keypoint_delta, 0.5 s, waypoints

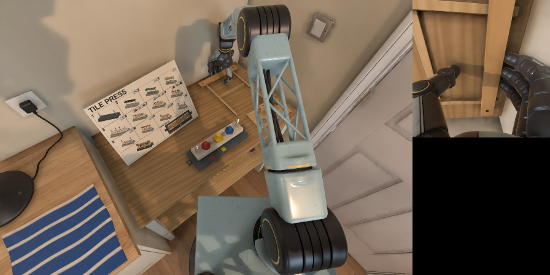R 85 817 915, -4 100 5, -59 -6 80, 76, tips 0 -51 176, 30 48 178, 0 48 178, -30 48 178. Base. Head 1 59. Camera 1646, 0 85 52, 100 0 0

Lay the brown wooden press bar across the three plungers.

R500500500476497533524503467t500522500i500478500m500478500r500478500 B500500500 E500501
